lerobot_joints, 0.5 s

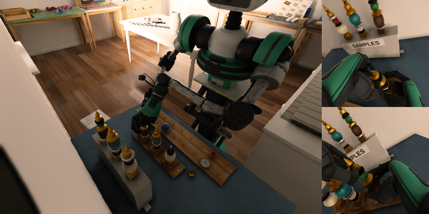R joints 3 40 -31 106 17 -10 94, 493 -88 66, 32 88 -34, 94 -35 -1, 33, tips 15 20 124, 23 68 125, 6 68 125, -10 43 56, -22 42 51. L joints 64 10 -77 97 19 -98 108, 492 -82 133, 15 -22 -96, -88 -48 -2, 20, tips 17 -22 106, 17 -71 108, 7 -44 74, -10 -40 66, -21 -39 60. Torso joints 294. Base. Camera 797 381 702, -50 -56 -66, -75 66 1
{"right_j1.pos": 3.3, "right_j2.pos": 39.6, "right_j3.pos": -30.5, "right_j4.pos": 106.3, "right_j5.pos": 17.4, "right_j6.pos": -10.2, "right_j7.pos": 94.2, "right_grip.pos": 35, "right_thumb_x.pos": 15.3, "right_thumb_y.pos": 20.2, "right_thumb_z.pos": 124.2, "right_index_x.pos": 23.3, "right_index_y.pos": 68.3, "right_index_z.pos": 124.8, "right_middle_x.pos": 6.3, "right_middle_y.pos": 68.4, "right_middle_z.pos": 124.7, "right_ring_x.pos": -10.2, "right_ring_y.pos": 43.0, "right_ring_z.pos": 56.0, "right_little_x.pos": -21.8, "right_little_y.pos": 41.5, "right_little_z.pos": 50.8, "left_j1.pos": 64.1, "left_j2.pos": 9.7, "left_j3.pos": -77.1, "left_j4.pos": 96.7, "left_j5.pos": 19.5, "left_j6.pos": -97.8, "left_j7.pos": 108.4, "left_grip.pos": 21, "left_thumb_x.pos": 16.8, "left_thumb_y.pos": -22.5, "left_thumb_z.pos": 106.5, "left_index_x.pos": 16.6, "left_index_y.pos": -71.4, "left_index_z.pos": 108.0, "left_middle_x.pos": 6.5, "left_middle_y.pos": -43.6, "left_middle_z.pos": 74.2, "left_ring_x.pos": -10.3, "left_ring_y.pos": -39.9, "left_ring_z.pos": 65.9, "left_little_x.pos": -21.3, "left_little_y.pos": -38.8, "left_little_z.pos": 59.7, "t1.pos": 294.0, "forward.pos": 0.0, "left.pos": 0.0, "turn_left.pos": 0.0}

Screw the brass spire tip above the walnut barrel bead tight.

{"right_j1.pos": 3.2, "right_j2.pos": 39.6, "right_j3.pos": -30.5, "right_j4.pos": 106.3, "right_j5.pos": 17.4, "right_j6.pos": -10.1, "right_j7.pos": 94.2, "right_grip.pos": 19, "right_thumb_x.pos": 16.6, "right_thumb_y.pos": 50.4, "right_thumb_z.pos": 115.1, "right_index_x.pos": 22.0, "right_index_y.pos": 54.7, "right_index_z.pos": 120.5, "right_middle_x.pos": 5.8, "right_middle_y.pos": 54.8, "right_middle_z.pos": 119.3, "right_ring_x.pos": -10.6, "right_ring_y.pos": 42.5, "right_ring_z.pos": 55.6, "right_little_x.pos": -21.1, "right_little_y.pos": 40.7, "right_little_z.pos": 51.3, "left_j1.pos": 64.0, "left_j2.pos": 9.8, "left_j3.pos": -77.2, "left_j4.pos": 96.7, "left_j5.pos": 19.5, "left_j6.pos": -97.8, "left_j7.pos": 108.2, "left_grip.pos": 13, "left_thumb_x.pos": 17.8, "left_thumb_y.pos": -27.5, "left_thumb_z.pos": 106.5, "left_index_x.pos": 17.8, "left_index_y.pos": -64.9, "left_index_z.pos": 108.0, "left_middle_x.pos": 6.6, "left_middle_y.pos": -43.6, "left_middle_z.pos": 73.5, "left_ring_x.pos": -10.4, "left_ring_y.pos": -40.1, "left_ring_z.pos": 66.0, "left_little_x.pos": -20.9, "left_little_y.pos": -38.7, "left_little_z.pos": 59.6, "t1.pos": 294.0, "forward.pos": 0.2, "left.pos": 0.0, "turn_left.pos": 0.0}
